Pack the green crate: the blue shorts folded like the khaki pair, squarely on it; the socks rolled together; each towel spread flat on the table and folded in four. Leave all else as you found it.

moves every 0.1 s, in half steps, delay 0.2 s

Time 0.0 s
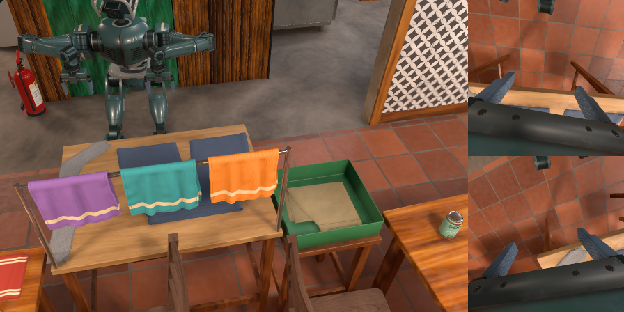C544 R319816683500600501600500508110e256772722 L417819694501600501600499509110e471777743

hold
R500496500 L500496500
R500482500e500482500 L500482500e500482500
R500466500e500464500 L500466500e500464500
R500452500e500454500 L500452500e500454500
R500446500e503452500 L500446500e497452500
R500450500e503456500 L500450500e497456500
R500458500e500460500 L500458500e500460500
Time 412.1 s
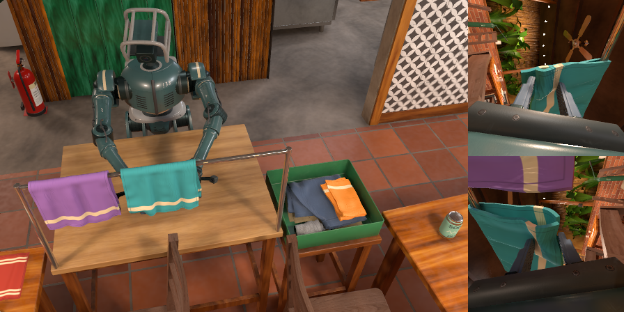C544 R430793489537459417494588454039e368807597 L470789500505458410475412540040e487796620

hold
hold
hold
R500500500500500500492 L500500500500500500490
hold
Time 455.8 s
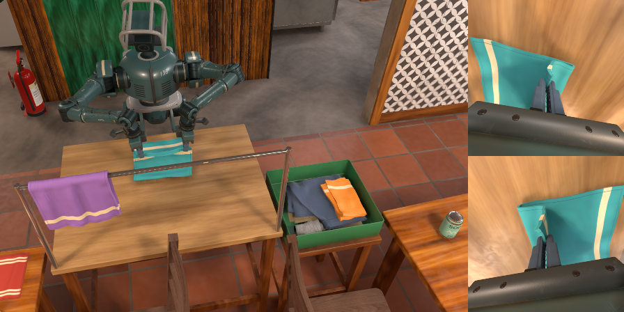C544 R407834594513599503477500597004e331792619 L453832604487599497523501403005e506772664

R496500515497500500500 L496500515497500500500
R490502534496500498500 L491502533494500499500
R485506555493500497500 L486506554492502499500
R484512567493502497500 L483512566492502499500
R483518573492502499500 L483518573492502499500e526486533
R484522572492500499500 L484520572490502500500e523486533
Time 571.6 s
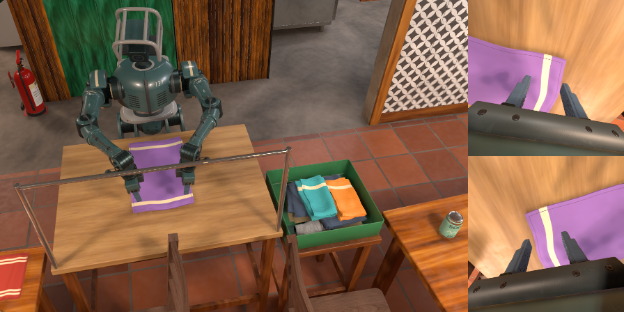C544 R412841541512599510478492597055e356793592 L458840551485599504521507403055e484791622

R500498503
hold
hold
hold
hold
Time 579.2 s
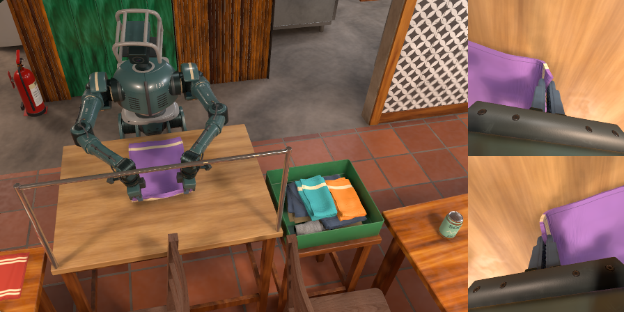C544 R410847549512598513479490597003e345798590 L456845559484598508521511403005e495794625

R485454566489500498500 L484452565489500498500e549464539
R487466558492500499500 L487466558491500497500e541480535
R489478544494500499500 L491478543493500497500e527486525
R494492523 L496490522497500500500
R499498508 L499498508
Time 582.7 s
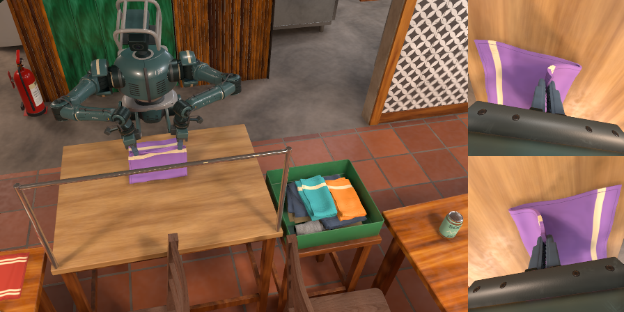C544 R399835600514599501479502598003e320793621 L445833610487599494522497402005e506786666

R480520570490498500500 L479520571489500498500e523496526
R484526567492498499500 L480526570489502498500e522498524
R485532566491500497500 L483532566489502498500e518504519
R486540564489500498500 L486540564491500497500e515508514
R485546562489500498500 L485544562489500498500
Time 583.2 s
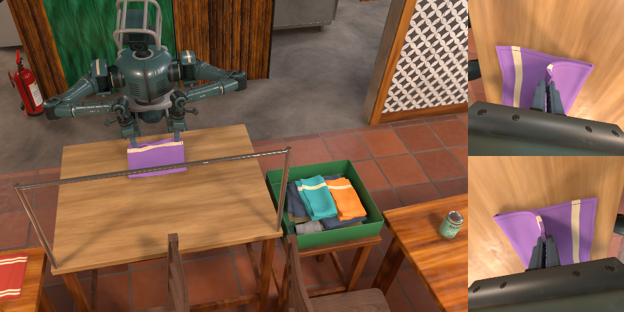C544 R394841618516598491479512597003e311795625 L440840629489598485521488403005e512786672

R486550561489500498500e489514505 L488548560489500498500
R488550557491500497500e495514503 L488548557490500500500
R492542545492500499500 L490540546492500499500
R493532532494500499500 L493532532494500499500
R497516517 L496518515
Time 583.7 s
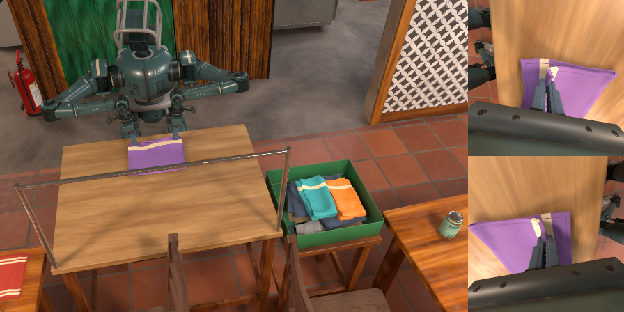C544 R391853633518597482479521595003e308799626 L436851643491597477521479405005e514790673

R499506506
hold
hold
L500500500497500500500
hold
R501498502502500499510 L501500502502500499510
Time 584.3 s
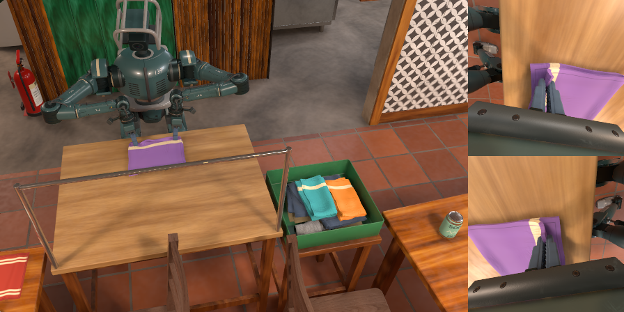C544 R390855635518597481479522595003e308800626 L436854645491597476521478405005e513791673

R503498505506500501504 L503498505504500499503
R502500510508500501512 L504498509508500501515
R500500514511500502500 L500498514511500502500
R496498522514500502526 L496498522514500502523
R493496529517500503500 L493498529515500504500
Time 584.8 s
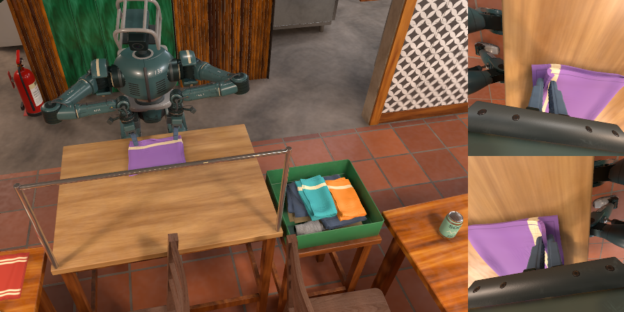C544 R391855637518597486479518596016e308800625 L436853647490597479521482404019e514791674

R492494535518500505519 L494496536518500505518
R491490540518500505500 L493490542519500503500
R494484536517500503505 L492482537517500503504
R496476525514500502500 L494476523514500502500
R498468511511500502500 L498468511509500503500
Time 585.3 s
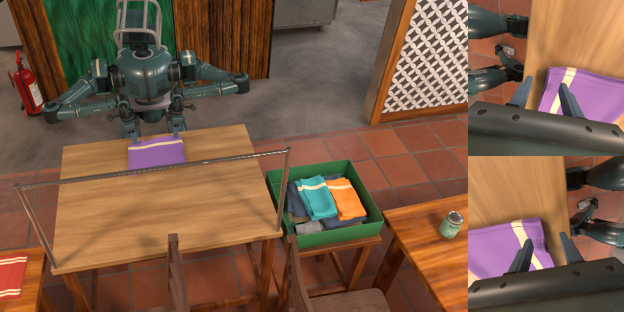C544 R389853645514599500478503598051e308800625 L434852655487599494522497402050e514791674

R500462503 L500462503506500501500
R500462500504500502500 L500460500504500499500
R500466497503500500500 L499466498504500499500e498476504
R500476497503500500500 L500478497503500500500
L499490498
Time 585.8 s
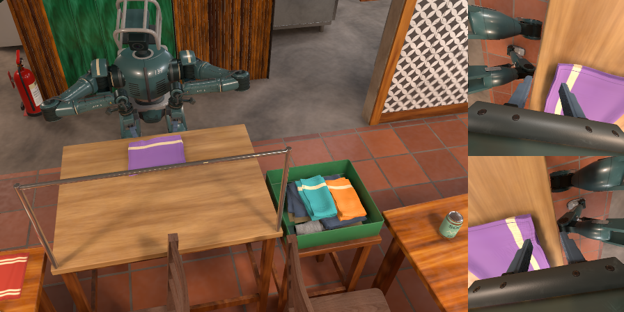C544 R388845648513599507479496598051e309796625 L434843658486599501522504402050e514786675

Re498490501 L500496500
hold
hold
hold
R500500500
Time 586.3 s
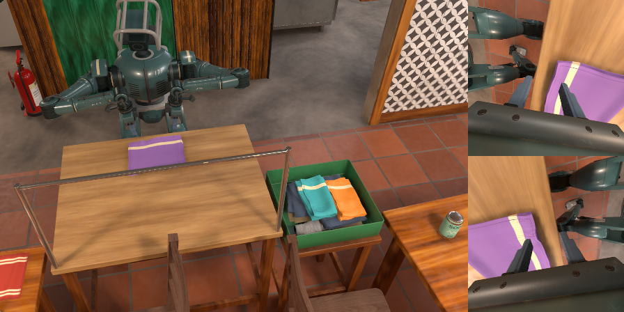C544 R388842647513599508479495598051e309794626 L434841657486599501522504402050e514785676

hold
L500502497
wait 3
R506500488500492500500 L500500497500494500503
R513498474500486500500 L502500496500486500500
R523498460501476502500 L504498492501476502500
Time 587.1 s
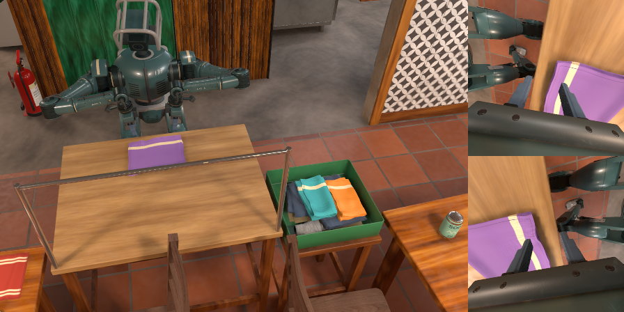C544 R388842647513599508478495597051e309794626 L434841657486599501522504403050e514785675

R531498449501470502500 L505498489501470502500
R535498446501468502500 L506498488501466502500
R537498448501468502500 L506500488501466502500
R537498452501466502500 L506500488501466502500
R538498454500466500503 L506500488500468500500
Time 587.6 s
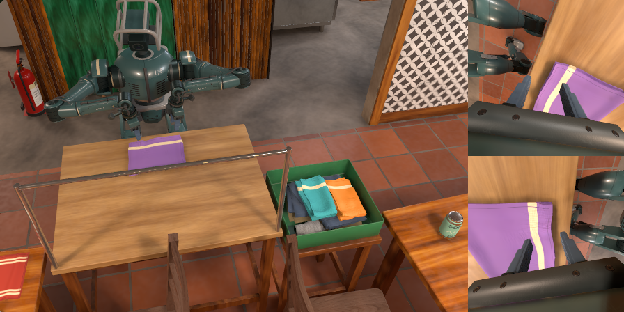C544 R396842636509599512456493589051e318796622 L435841655485599499545506411053e515785677

R538498456500466500500 L505498489500468500500
R537500459500468500500 L505500489501468502500
R538500464501468502500 L505500489501466502500e502492506
R540500467501466502500 L505500489501466502500e502490506
R541500471501466502500 L503498491500468500500
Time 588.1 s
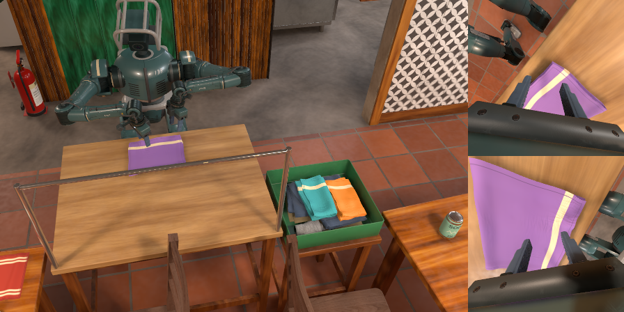C544 R406841624505599515431492572054e330797619 L436841652484599495569508428053e516785679

R542500476500468500500 L506500491503468500500
R540502480500468500500 L506502491501466502500
R541502481500466500500 L506502491501466502500
R543504482500466503500 L504504492498468501500
R546506482500466503500e562494505 L504506492498468501500
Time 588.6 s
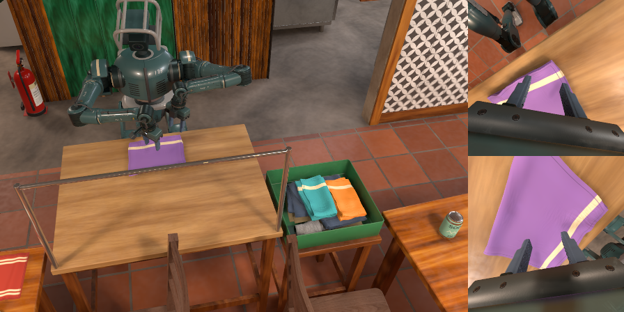C544 R416842618499599517413491548054e345797618 L438841649485599492587509452053e516784679

R547508484498468501500e559492508 L504508492498466501500
R547508487500468500500 L504510492501466502500
R549512490501466502500 L504512492501468502500
R552514491501466502500 L504514492500468503500
R555514491498468501500 L504514492498466501500
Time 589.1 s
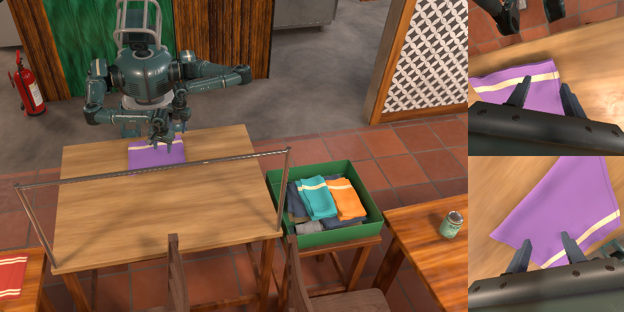C544 R428843614492598516403489520054e361796621 L439843647487598488597511480053e516784679

R554514494498468501500 L504516492500466500500
R555516498500466503500 L504516492501466502500e499498498
R554518501501468502500 L504516495500468503500
R546514502500474500500 L504512495498474501500
R533508502499480498500 L502510496500482500500
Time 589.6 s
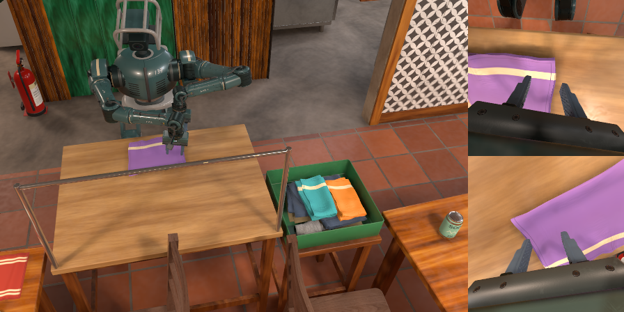C544 R443848613486598513401487490054e381798629 L440847645489598485599512510053e516784679

R517504500 L500506497500490500500
R507502500498496501500
hold
R500500500500500500500
hold
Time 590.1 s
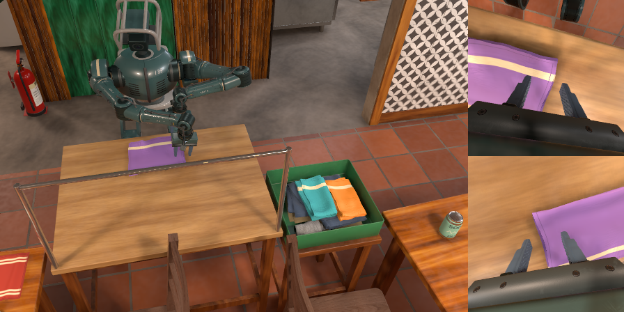C544 R449849613484598511403487478054e387798633 L440848644491598483597513521053e516784678

hold
R499510498 L500510500
R497520500 L500520500
R496526498 L500526500
R496526498500502500500 L500524500
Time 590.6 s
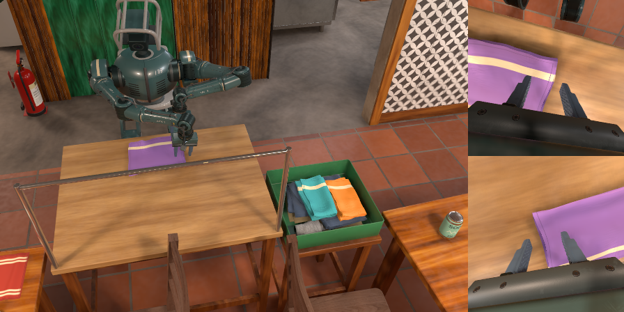C544 R448851613485598511403487478054e386799632 L440850645491598484597513521053e516785678

R497526500 L500524500
R497524500 L501524502
R498516501
L500504500
R500500500
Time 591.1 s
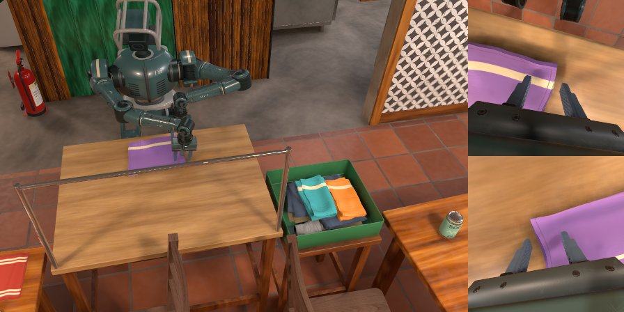C544 R448857613485598511403487479054e385803631 L441856645491598484597513521053e516788677

hold
hold
R500500500 L500502500
R500504500 L500504500
L500506500
R498506501
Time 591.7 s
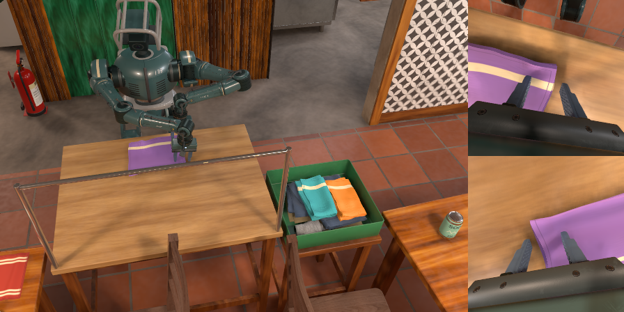C544 R448858613485598511403487479054e385803631 L440856645491598483597513521053e516789676

R498506501 L499504498
L499504498
L500506500
L500504500
hold
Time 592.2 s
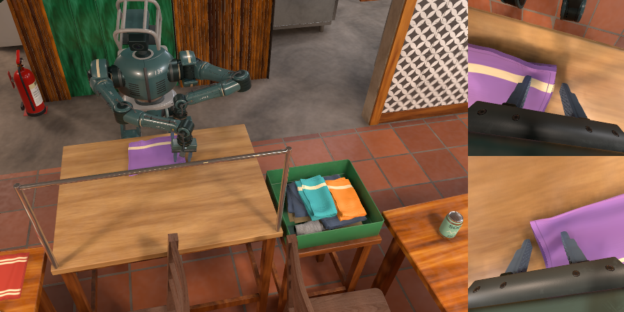C544 R448858613485598511403488479054e385803631 L440857644491598483597513521053e515789676

hold
R497504500500500500494 L497506500501500502495
R494504499500500503500
R492504499500500503488 L492504499500500503490
R492504499501500504500 L489502498
R492502499499500506490 L492502499501500504492
R489502498500500507500 L493502497499500506500
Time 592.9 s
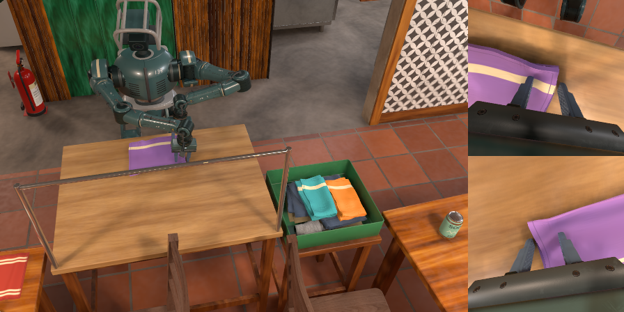C544 R447858613485598510403487479042e384803631 L440857644490598483597513521042e515789675

R492502499499500506495 L494504499499500506494
R492504499499500506500 L492504499499500506500
R492504499499500508493 L492502499499500508494
R489504498498500511500 L492502499500500510500
R491502497498500511493 L494504499499500508494
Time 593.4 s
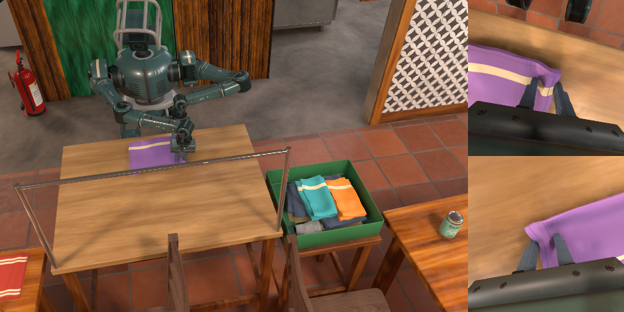C544 R445858612480598510404482479025e385803631 L438857644486597483596518521025e516791676

R491504497499500508500 L492504499497500507500
R492504499499500506495 L492504499499500506494
R491504497 L492504499
R493504497501500502493 L494504499501500502494
R492504496 L494504499
